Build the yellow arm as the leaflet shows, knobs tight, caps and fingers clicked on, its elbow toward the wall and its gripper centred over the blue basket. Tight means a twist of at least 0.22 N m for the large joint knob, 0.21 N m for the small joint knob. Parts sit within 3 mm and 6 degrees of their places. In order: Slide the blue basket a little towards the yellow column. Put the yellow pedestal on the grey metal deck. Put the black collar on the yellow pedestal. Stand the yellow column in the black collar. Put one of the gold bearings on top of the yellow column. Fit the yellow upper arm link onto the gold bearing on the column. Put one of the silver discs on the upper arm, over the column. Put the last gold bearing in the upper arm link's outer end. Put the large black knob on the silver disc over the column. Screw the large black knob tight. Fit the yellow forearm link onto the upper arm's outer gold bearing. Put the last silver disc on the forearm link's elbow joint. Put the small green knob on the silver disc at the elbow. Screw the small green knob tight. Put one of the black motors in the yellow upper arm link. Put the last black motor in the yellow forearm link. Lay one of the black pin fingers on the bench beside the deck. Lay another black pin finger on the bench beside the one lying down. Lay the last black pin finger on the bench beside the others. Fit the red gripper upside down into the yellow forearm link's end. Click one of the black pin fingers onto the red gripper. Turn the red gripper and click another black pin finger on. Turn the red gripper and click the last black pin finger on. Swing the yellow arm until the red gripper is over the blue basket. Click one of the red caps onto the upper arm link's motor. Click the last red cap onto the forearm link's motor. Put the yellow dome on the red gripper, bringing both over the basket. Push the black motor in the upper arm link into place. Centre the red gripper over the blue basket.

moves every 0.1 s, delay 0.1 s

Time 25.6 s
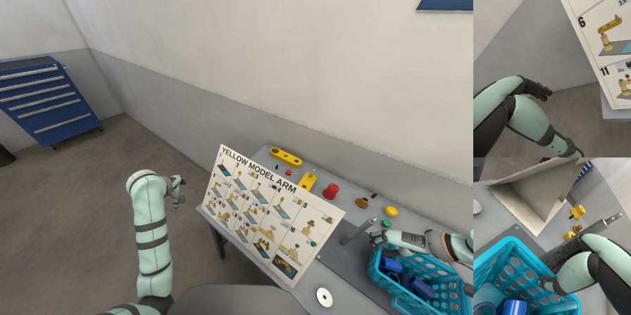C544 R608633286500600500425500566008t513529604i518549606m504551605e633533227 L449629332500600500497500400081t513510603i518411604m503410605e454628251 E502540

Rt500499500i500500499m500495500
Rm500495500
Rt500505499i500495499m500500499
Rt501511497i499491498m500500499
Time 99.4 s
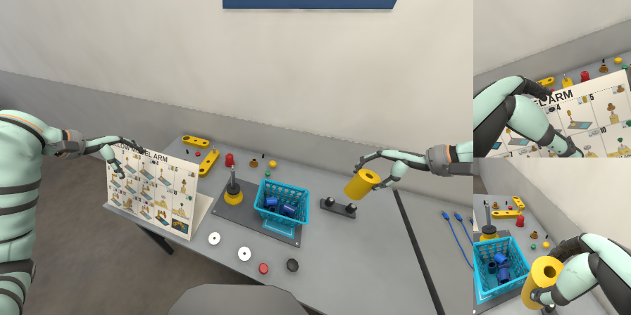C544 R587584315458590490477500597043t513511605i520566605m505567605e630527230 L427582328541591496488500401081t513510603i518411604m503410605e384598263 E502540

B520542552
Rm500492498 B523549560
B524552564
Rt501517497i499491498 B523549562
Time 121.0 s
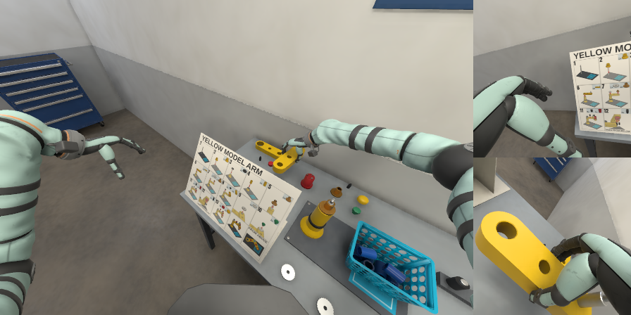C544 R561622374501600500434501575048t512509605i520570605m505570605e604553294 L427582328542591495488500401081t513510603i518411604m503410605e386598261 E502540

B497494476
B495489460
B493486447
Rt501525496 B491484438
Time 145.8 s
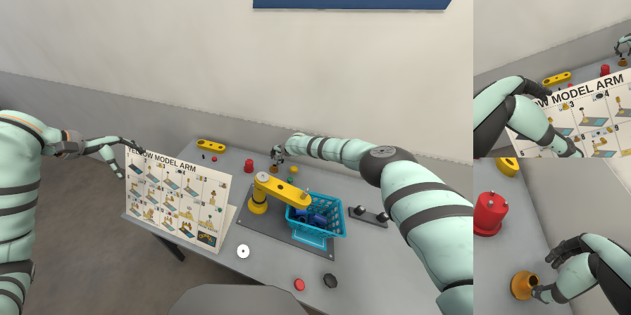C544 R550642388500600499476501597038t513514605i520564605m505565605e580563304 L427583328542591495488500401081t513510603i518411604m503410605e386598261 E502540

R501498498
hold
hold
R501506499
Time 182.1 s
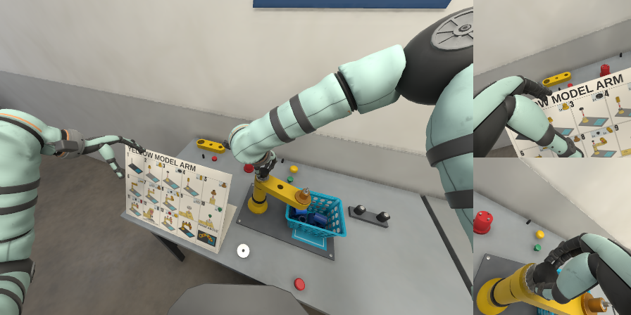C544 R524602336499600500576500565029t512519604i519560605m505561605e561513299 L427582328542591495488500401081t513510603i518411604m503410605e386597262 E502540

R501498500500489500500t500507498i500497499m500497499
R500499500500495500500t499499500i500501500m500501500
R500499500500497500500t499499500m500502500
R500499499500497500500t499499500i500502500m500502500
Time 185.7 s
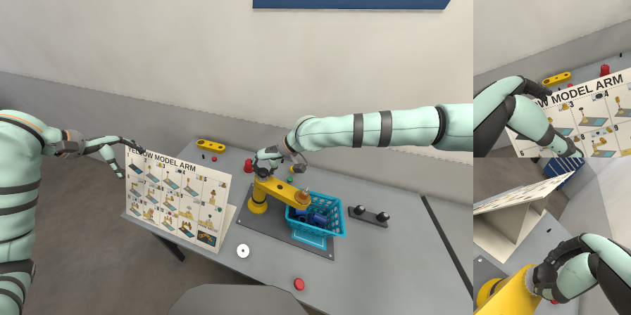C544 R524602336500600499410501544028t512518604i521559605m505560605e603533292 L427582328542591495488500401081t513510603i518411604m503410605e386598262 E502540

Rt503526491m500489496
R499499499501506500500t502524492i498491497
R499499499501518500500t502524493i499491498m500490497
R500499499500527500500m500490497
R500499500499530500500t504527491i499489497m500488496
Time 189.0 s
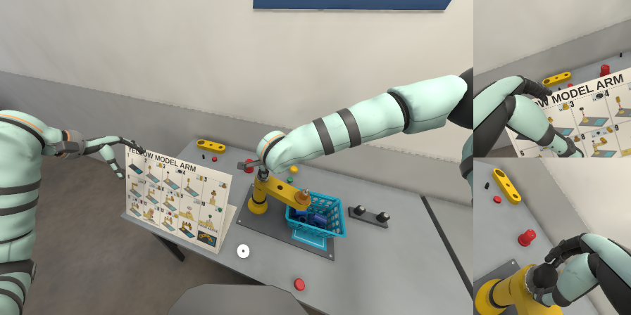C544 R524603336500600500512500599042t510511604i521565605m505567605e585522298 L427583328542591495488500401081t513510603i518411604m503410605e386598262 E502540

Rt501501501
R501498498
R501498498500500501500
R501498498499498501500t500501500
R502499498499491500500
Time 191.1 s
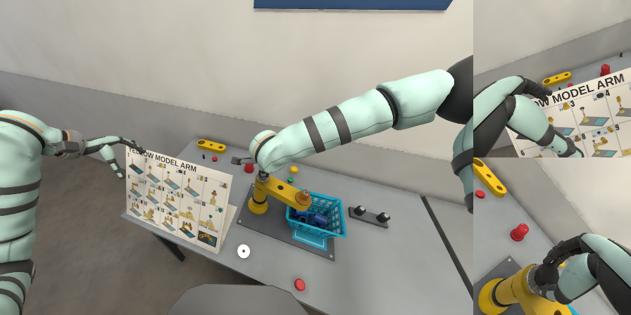C544 R524602336499600499530501595027t505520604i521558605m507562605e580520299 L428583328542591495488500401081t513510603i518411604m503410605e387598262 E502540

R503498498500491500500t511518496i498493498m499489497
R503498498499490500500t504506499i499498499m500496499
Rt499500500i500500499m501501500
R502499499500498499500t498499500i500501500m501502500
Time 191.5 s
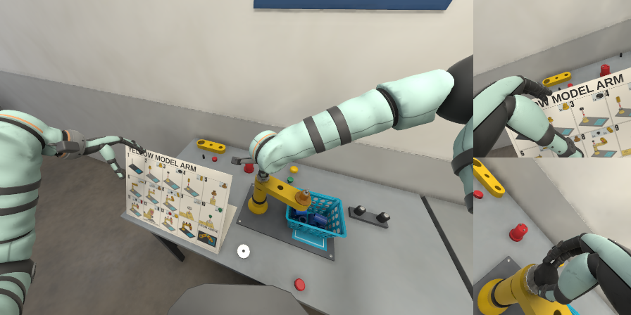C544 R524602336499600500530501595029t506519604i522558605m506562605e580520299 L428583328542591495488500401081t513510603i518411604m503410605e387598262 E502540

R501499499500498499500t498499499i500501500m500502500
R501499498500498500500t499499499i500502500m500502500
R501499498500498501500t501494500i500505500m500505500
Rt504491501i499510501m500508500
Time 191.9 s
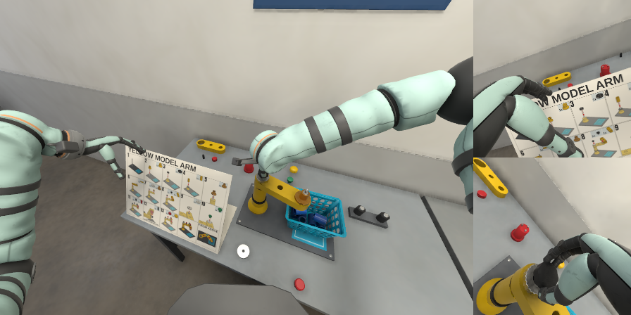C544 R524602336500600500527500596033t505517603i522561605m506564605e581521299 L427583328542591495488500401081t513510603i518411604m503410605e387598262 E502540

R501498499500499500500t506494501i498507501m499505500
Rt505497501i498503500m499501500
Rt504500500m499498500
R501499499
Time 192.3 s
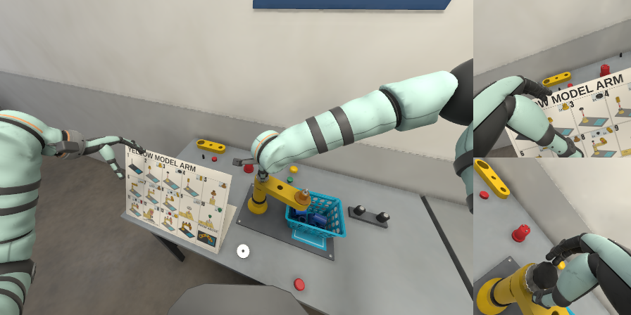C544 R524602336500600500526500597047t510510604i520569606m506570605e581521299 L427583328542591495488500401081t513510603i518411604m503410605e386598262 E502540

hold
R501493499t501497500i500503500m500502500
R501481499
R506471496
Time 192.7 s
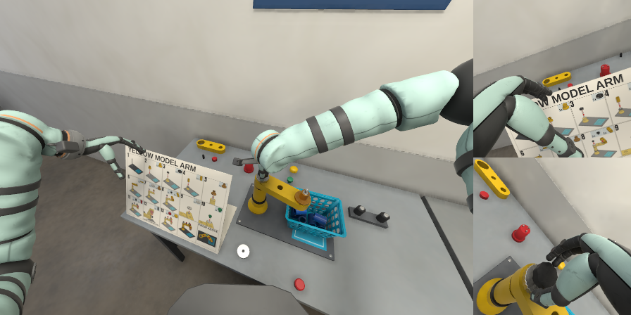C544 R524601336500600500526500597047t512510604i520569605m505569605e581520298 L427583328542591495488500401081t513510603i518411604m503410605e386598262 E502540

R514464491t500499500
R518467489
R516475490
R511485494
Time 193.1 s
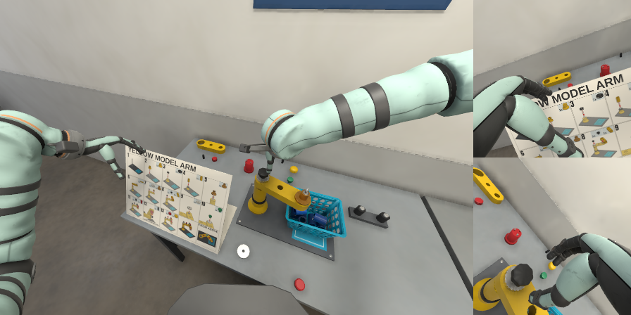C544 R528588333499600500526500597051t513507604i520571605m505571605e588512292 L427583328542591495488500401081t513510603i518411604m503410605e386598262 E502540

R505494497
hold
hold
R500498499
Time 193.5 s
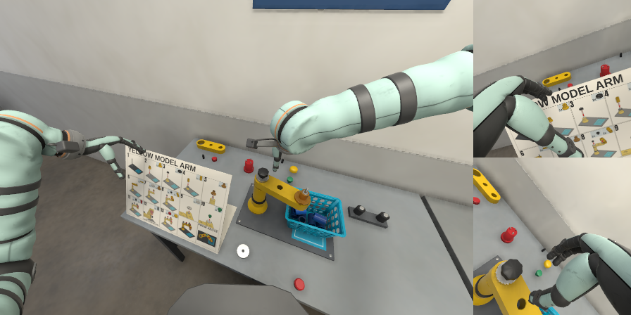C544 R531585332499600500526500597051t513507604i520571605m505571605e591510289 L427583328542591495488500401081t513510603i518411604m503410605e386598262 E502540

B501502502
B505509507
B510520515
B515530522
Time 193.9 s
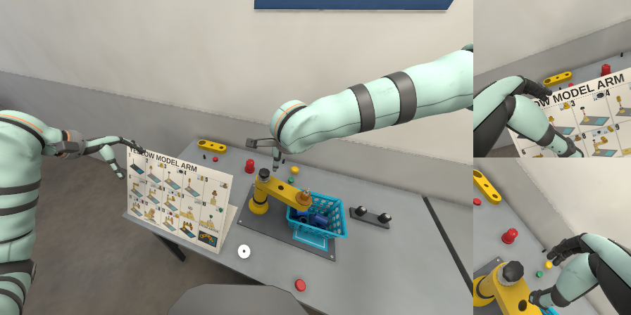C544 R530584332499600500526500597051t513507604i520571605m505571605e589510290 L427582328542591495488500401081t513510603i518411604m503410605e384598262 E502540

B520538528
B524545534
B526552539
B527556542
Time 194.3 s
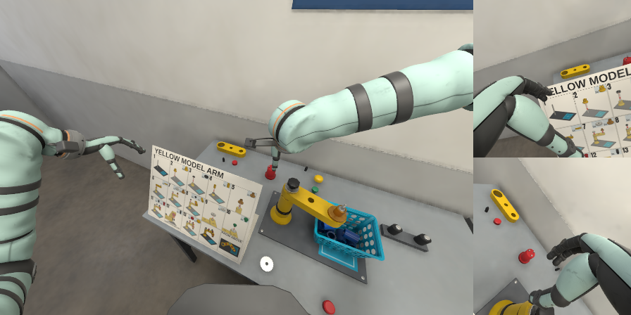C544 R530585332499600500526501597051t513507604i520571605m505571605e589510290 L427583328542591495488500401081t513510603i518411604m503410605e386598262 E502540

B528557543
B529557542
B528555541
B525551538
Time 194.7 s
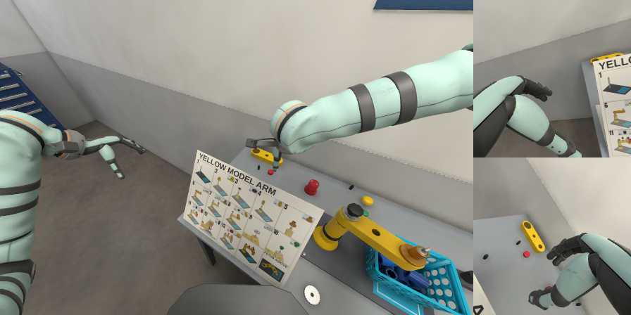C544 R531584332499600500526500597051t513507604i520571605m505571605e591510289 L427583328542591495488500401081t513510603i518411604m503410605e386598262 E502540

B522545534
B519537528
R505498496 B515529522
B510519514
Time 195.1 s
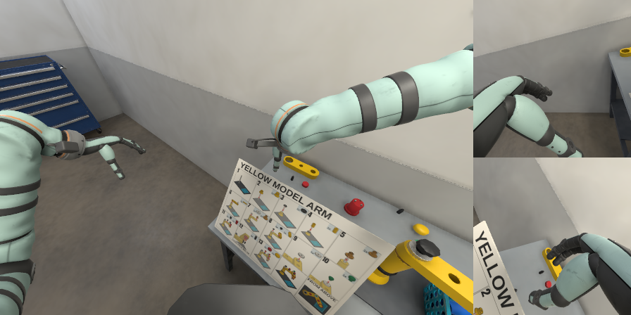C544 R531584331500600499526501597051t513507604i520571605m505571605e593510288 L428583327542591495488500401081t513510603i518411604m503410605e388598261 E502540

B505509506
hold
hold
hold
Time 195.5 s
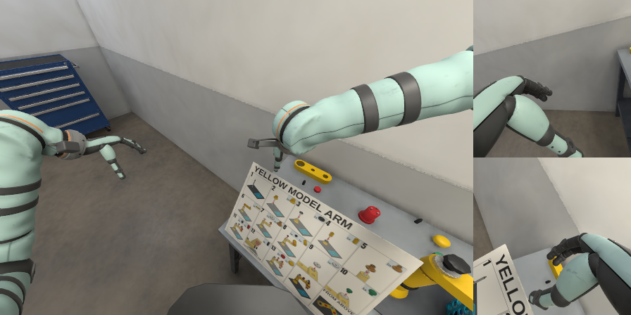C544 R532584331500600500526501597051t513507604i520571605m505571605e593510288 L428583327542591495488500401081t513510603i518411604m503410605e387597261 E502540

hold
hold
hold
hold
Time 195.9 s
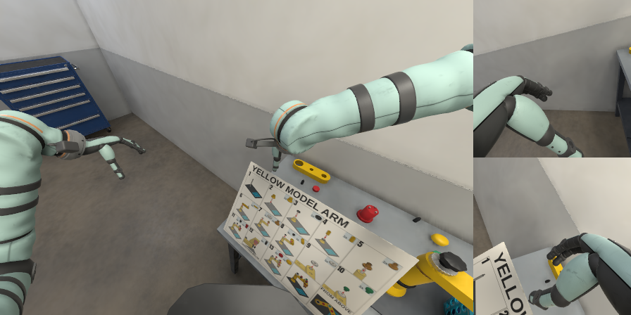C544 R531585332500600500526501597051t513507604i520571605m505571605e591510289 L427583328542591495488500401081t513510603i518411604m503410605e386598262 E502540

hold
R512503506t500499500i500501500m500502500
R522508515500501500500t500493500i500507500m500507500
R529516522500504500500t500489500i500511500m500511500
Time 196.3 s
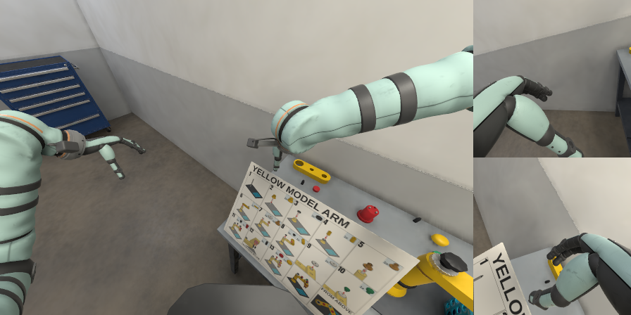C544 R532585333499600500526500597051t513507604i520571605m505571605e592511289 L427583328542591495488500401081t513510603i518411604m503410605e386598262 E502540

R533523525500505500500
R534527525501506500500
R534529524501507500500m500502500
R533529523501508500500
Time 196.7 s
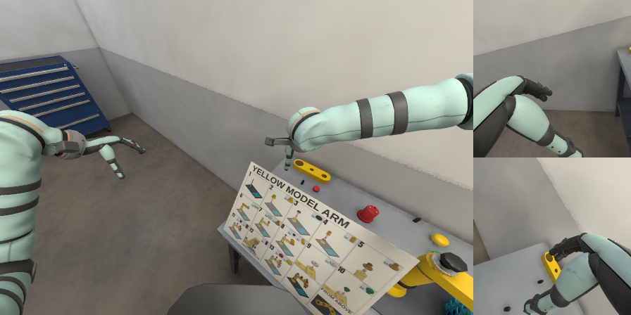C544 R546595344499600499533501594073t512497604i520582605m505582605e599520290 L427583328542591495488500401081t513510603i518411604m503410605e386598262 E502540

R533529523501508500500
R533529523501508500500
R533529524501509500500
R534529524501509500500
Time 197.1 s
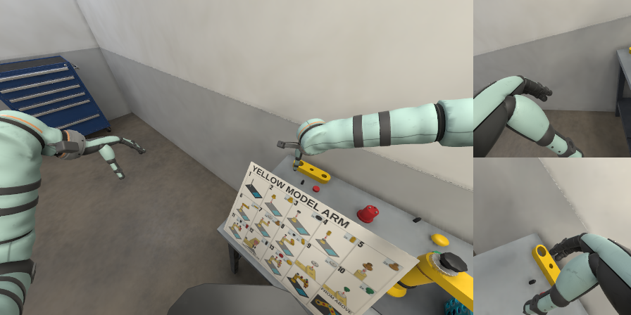C544 R560608355499600499544501590074t512496604i520582605m506582605e602530292 L427583328542591495488500401081t513510603i518411604m503410605e386598262 E502540

R534529523501509500500
R534529522501508500500
R534528522501508499500e493524509
R533528522501508499500e490523509
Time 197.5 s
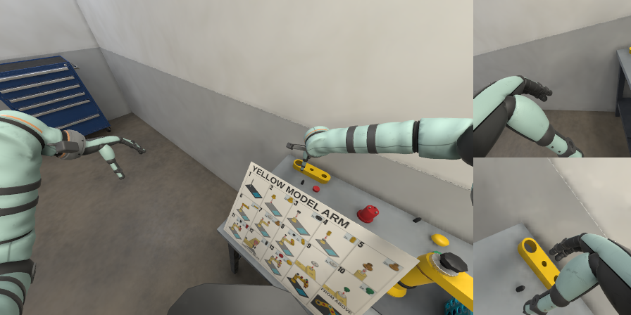C544 R575622366499600499555501583074t512496604i520582605m506582605e602541294 L427583328542591495488500401081t513510603i518411604m503410605e386598262 E502540

R533529522501507500500
R533529523501506500500
R532528522502505500500
R526522516502503500500
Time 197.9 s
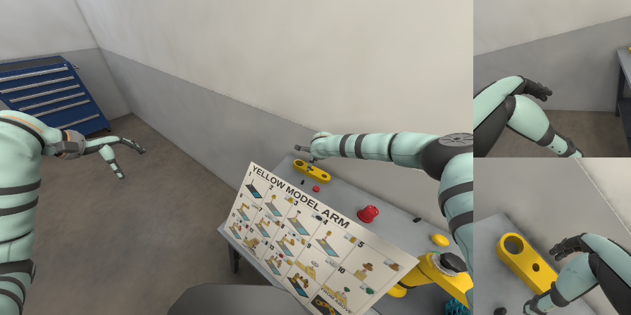C544 R590635376499600499564501577074t512496604i520582605m506582605e598552298 L427583328542591495488500401081t513510603i518411604m503410605e386598262 E502540

R518515511
R509507505
hold
R500499499
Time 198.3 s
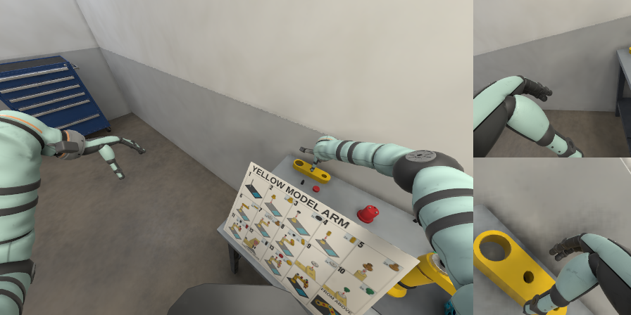C544 R599643381499600500566501575074t512496604i520582605m506582605e594562299 L427583328542591495488500401081t513510603i518411604m503410605e386598261 E502540

hold
hold
hold
R500498499500501500500
R499502499
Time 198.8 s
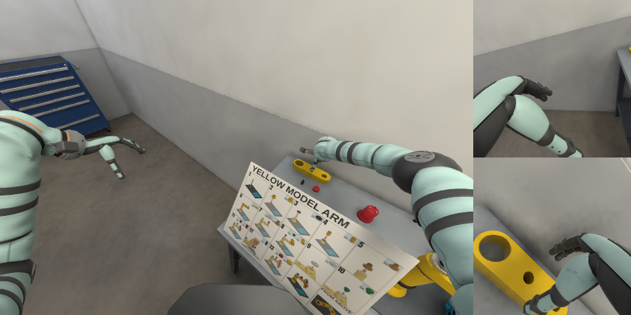C544 R599643381500600500566500575074t512496604i520582605m506582605e594562299 L427583328542591495488500401081t513510603i518411604m503410605e386598261 E502540

R498510500
R498516500t500502500i500499500
R498517500t500510501i500495501m500496500
R499516499500501499500t500503500i500498500m500498500
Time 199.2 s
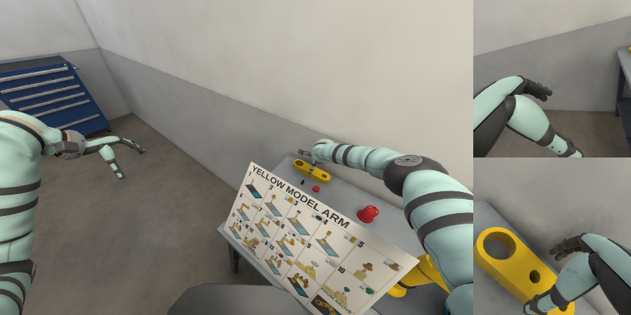C544 R598647382500600500567500574073t512496604i520582605m506582605e591567300 L427583328542591495488500401081t513510603i518411604m503410605e386598262 E502540

R500513498t500507501i500497501m500497500
R500509498t501517500i499491501m500491500
Rt500498500i500500499m500499500
Rt500493499i500502499
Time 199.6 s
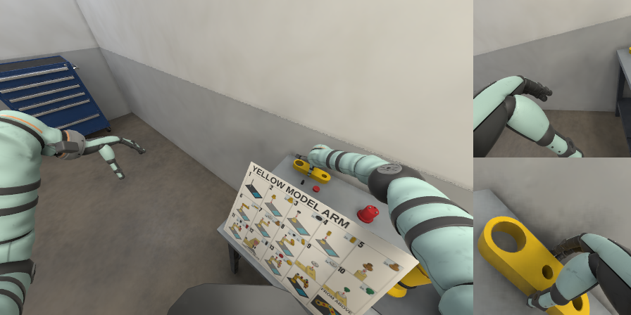C544 R598654382500600500567500574058t513507605i520576606m505577605e587573300 L427583328542591495488500401081t513510603i518411604m503410605e386598261 E502540

Rt500490499i500504499
Rt500496499i500502500m500495500
Rm500490500
Rt500508501i500496501m500498500
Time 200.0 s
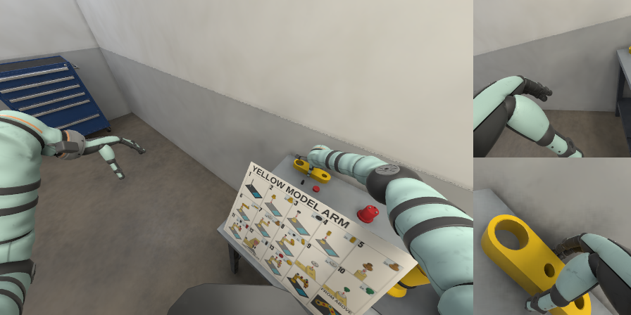C544 R598654382500600500567500574066t513500605i520579605m505577605e587573300 L427583328542591495488500401081t513510603i518411604m503410605e386598261 E502540

Rt501522500i500488501m500494499
Rt502536495i499481499m500488497
Rt502533493i499483498m499484497
R500492498t502533492i499482498m499482496
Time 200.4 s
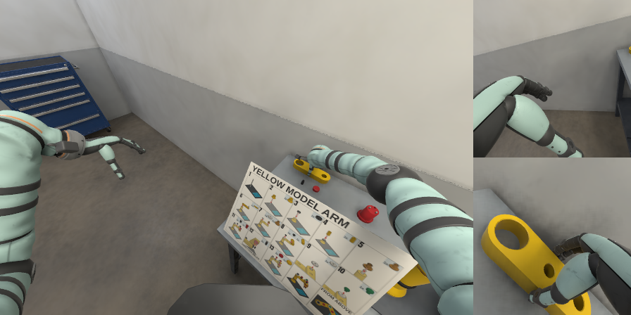C544 R598654382500600500567500574052t513508605i520573606m506573605e587573300 L427583328542591495488500401081t513510603i518411604m503410605e386598261 E502540

R500482498i499481498m499481496
R498472497500499500500
R495466494500498500500t502533491e516468499
R491462490500495500500e518462496
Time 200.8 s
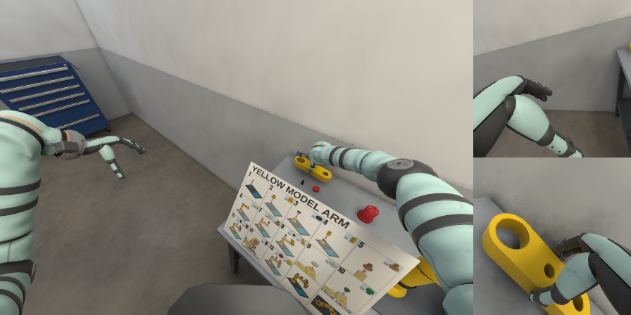C544 R597648382501600500567500574051t513509605i520572606m505572605e591567299 L427583328542591495488500401081t513510603i518411604m503410605e386598261 E502540

R485459485500490501500t501530493i499484498m500484496
R483458482500486501500t501527494i499486498m500486497
R483460482499484500500t501524496i499488499m500487498
R483462483499483500500t501521497i499490499m500490498
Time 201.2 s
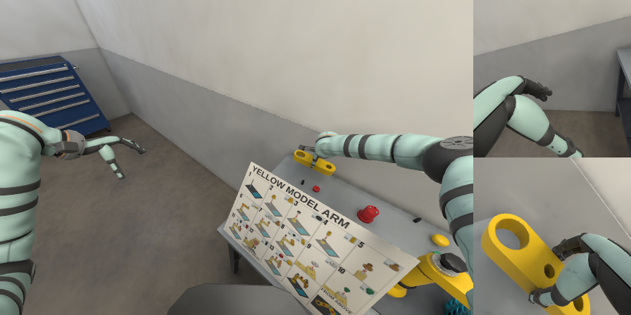C544 R592632376500600501556499583051t513508605i520572605m505572605e601550296 L427583328542591495488500401081t513510603i518411604m503410605e386598261 E502540

R484464483499483501500t501518498i500492500m500492499
R485464483499483501500t500515498i500493500
R485463483499483500500e511476484
R484462482499484500500t501520497i499490499m500489498
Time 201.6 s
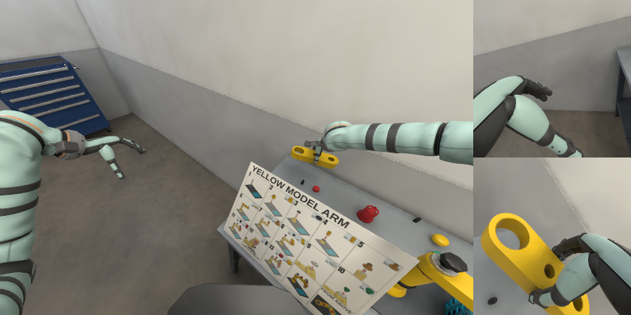C544 R584616369500600501533499594052t513508605i520572605m506572605e610539288 L427583328542591495488500401081t513510603i518411604m503410605e386598261 E502540

R483461480499484501500t501525496i499488499m500487497
R484465481499487501500t502528495i499486499m499485497
R486474484500493500500m499486497
R491484489500497500500t502527495i499487499
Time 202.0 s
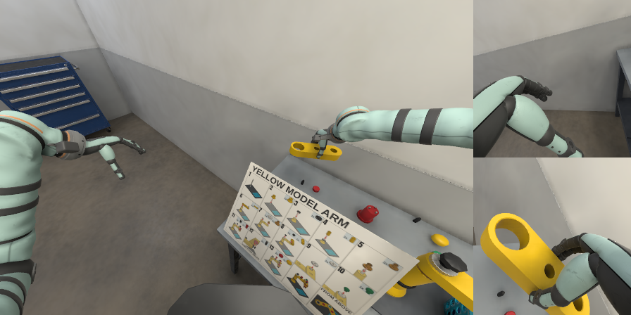C544 R577600362500600500511500599051t513508604i520572605m506572605e614530281 L427583328542591495488500401081t513510603i518411604m503410605e386598262 E502540

Rt502526496i499488500m500487498
R499498499t502525496i499489499m500488498
Rt502523496m500489498
R500498498t502523497
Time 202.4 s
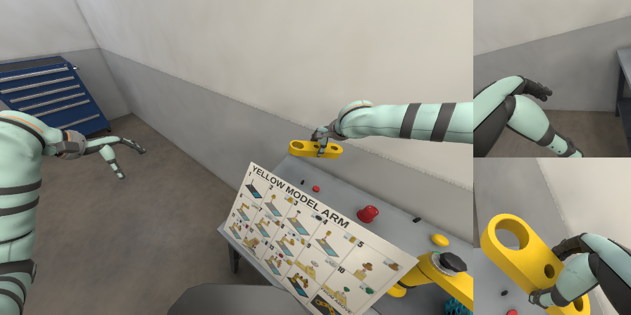C544 R575597360500600501509499600051t513508605i520572606m506572605e615528279 L427583328542591495488500401081t513510603i518411604m503410605e386598262 E502540

Rt501522497i499490499 B499498499
Ri499490500 B495492495
Rt501521497m499490498 B490483489
B485474483
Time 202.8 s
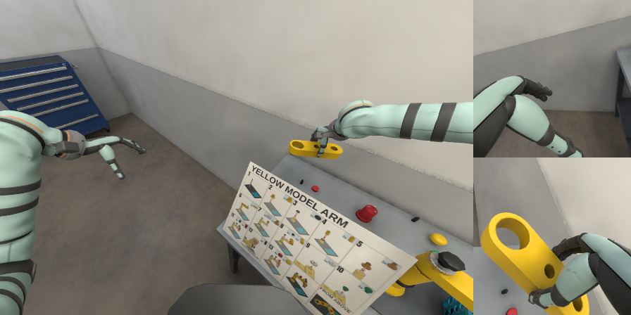C544 R575597359501600500509500600052t513508605i520572605m506572605e616528278 L428583328542591495488500401081t513510603i518411604m503410605e388598261 E502540

R506498496500499501500 B480466477
Rt501523497i499489499m500488498 B476459473
Rt501524496i500488499 B473453469
B470448466
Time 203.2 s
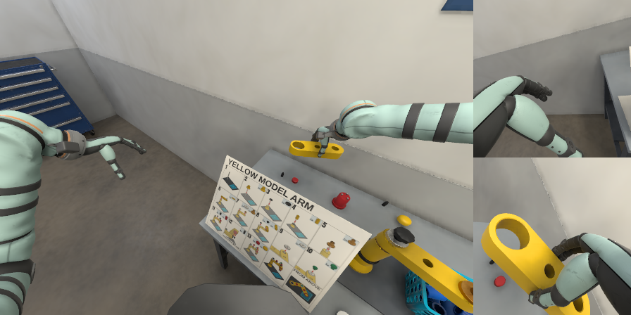C544 R576597359500600500508500600052t513508605i519572606m505572605e616528278 L428583327542591495488500401081t513510603i518411604m503410605e387598261 E502540

B467445464
Ri499489499 B466444463
B466444463
Rt501523497 B467445464
